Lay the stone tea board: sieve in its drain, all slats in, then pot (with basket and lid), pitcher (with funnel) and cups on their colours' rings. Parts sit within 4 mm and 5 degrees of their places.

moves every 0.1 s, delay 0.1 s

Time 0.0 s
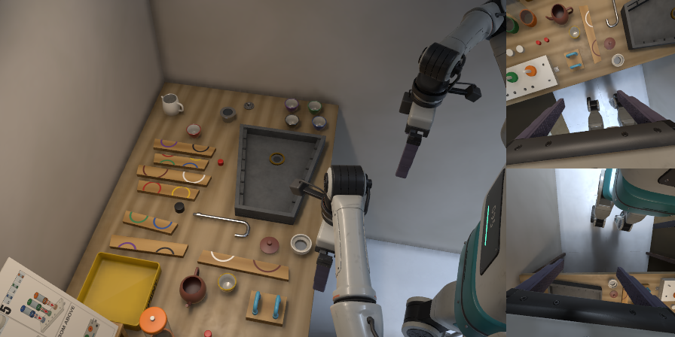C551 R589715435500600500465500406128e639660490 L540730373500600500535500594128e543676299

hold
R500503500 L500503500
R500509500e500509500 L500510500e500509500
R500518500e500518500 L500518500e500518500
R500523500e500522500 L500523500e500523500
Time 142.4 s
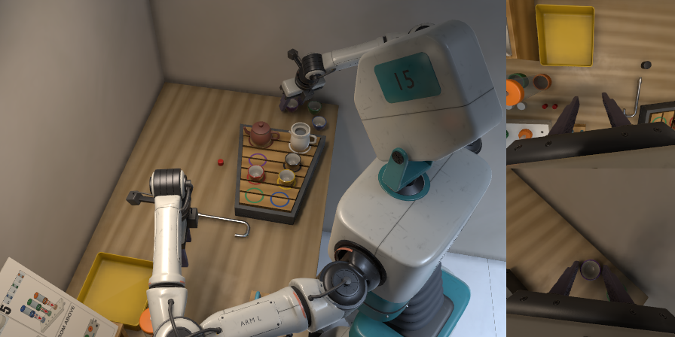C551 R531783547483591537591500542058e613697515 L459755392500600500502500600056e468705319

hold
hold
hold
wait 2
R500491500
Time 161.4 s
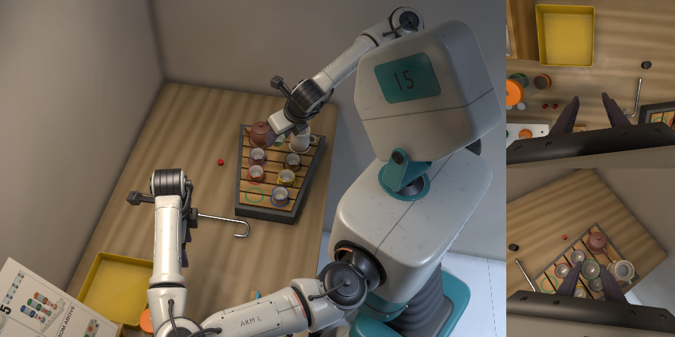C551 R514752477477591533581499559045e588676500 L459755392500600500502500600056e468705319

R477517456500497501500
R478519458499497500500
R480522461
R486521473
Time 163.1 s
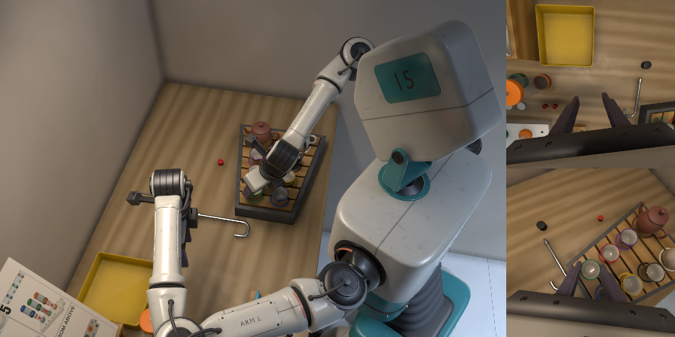C551 R500771449475591532578500563045e561684483 L459755392500600500502500600056e468705319

hold
hold
hold
hold
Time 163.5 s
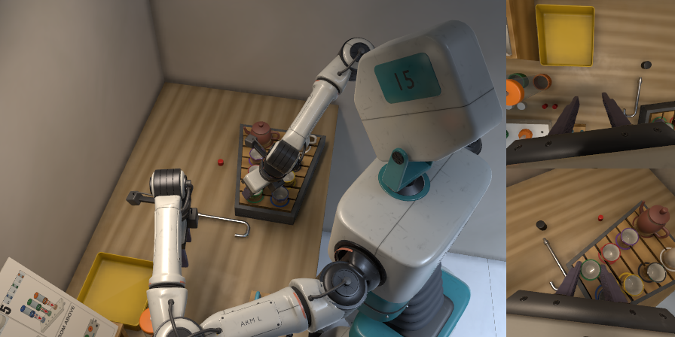C551 R500771449474591532578500563048e561684483 L459755392500600500502500600056e468705319

hold
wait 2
R500491500
R500482500e506488500
R505471502499500499500
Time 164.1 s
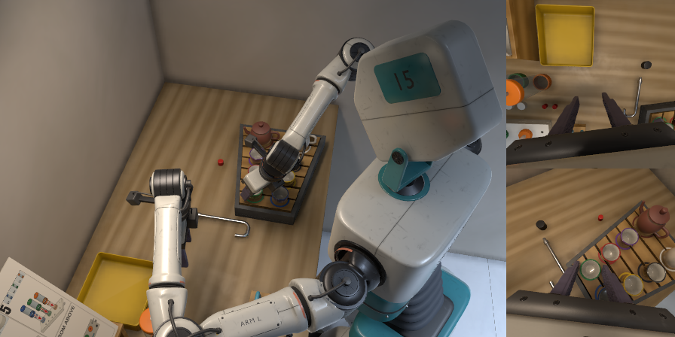C551 R500770449475591532578500563056e561684483 L459755392500600500502500600056e468705319

R511464506497500498525
R522464512496500497500
R531469517495500496500
R538476520494500495500
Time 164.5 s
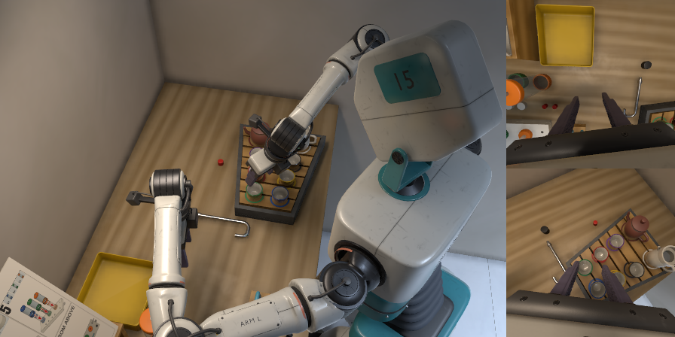C551 R505755452477593528578500563056e569677488 L459755392500600500502500600056e468705319

R541481521493500494500
R543485522493500493500
R544488523493500493500
R544489523493500493500
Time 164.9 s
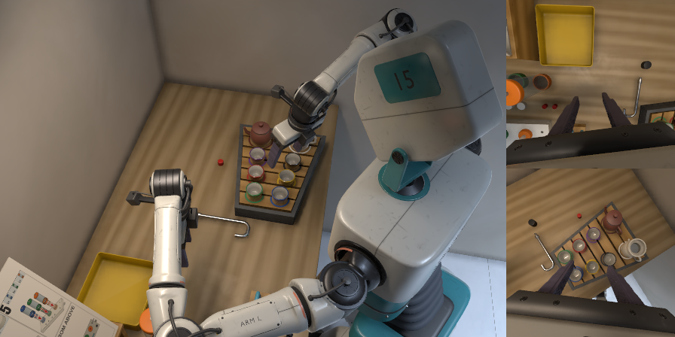C551 R525745462485597517577501563081e593676503 L459755392500600500502500600056e468705319

R545490523493501493500e545507518
R545491524493501493500e546508515
R545492524494500493500
R544494523495500494500
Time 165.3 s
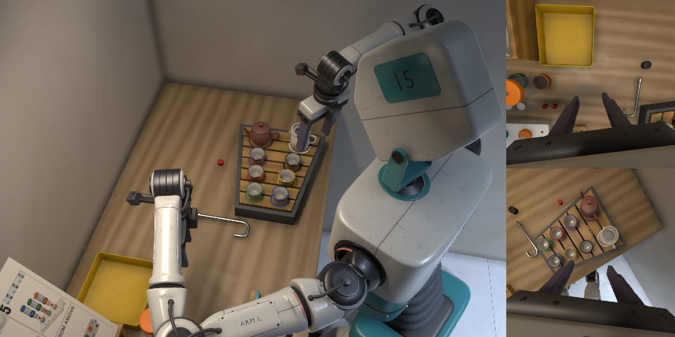C551 R542741471493599508578501563081e609679509 L459755392500600500502500600056e468705319

R541496522496500495500
R532500518497500496500
R521503512
R510503506
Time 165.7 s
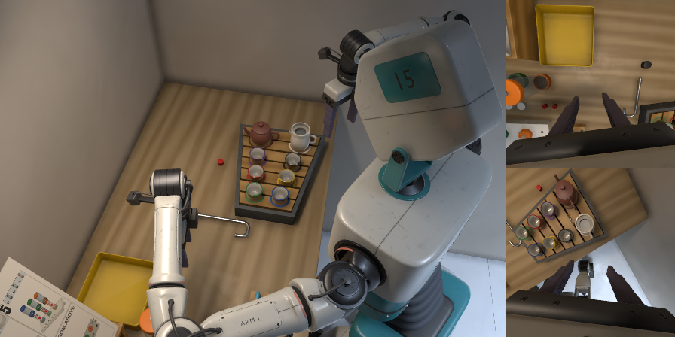C551 R559739480499600501578501563081e626686512 L459755392500600500502500600056e468705319

R503502502500500499500
R500501500
hold
hold
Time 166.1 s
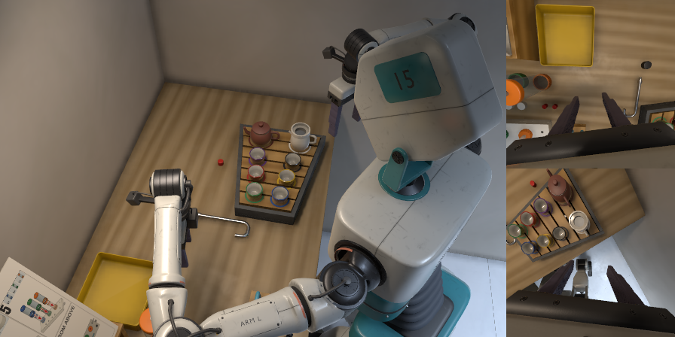C551 R562740481500600500578500563081e629687512 L459755392500600500502500600056e468705319

hold
hold
hold
hold
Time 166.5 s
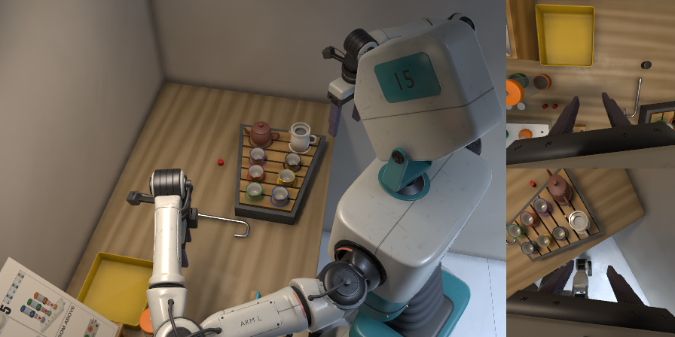C551 R562740481500600500578500563081e629687512 L459755392500600500502500600056e468705319

hold
hold
hold
hold
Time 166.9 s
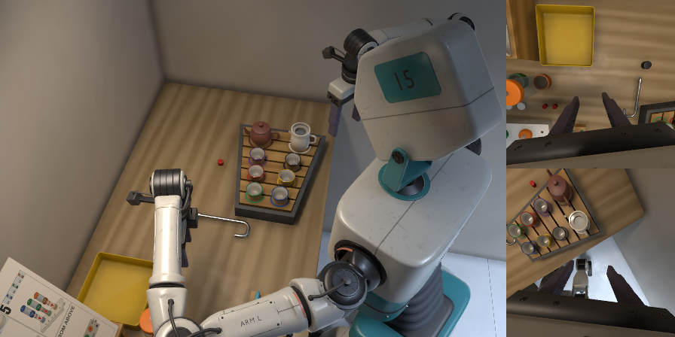C551 R562740481500600500578500563081e629687512 L459755392500600500502500600056e468705319

done
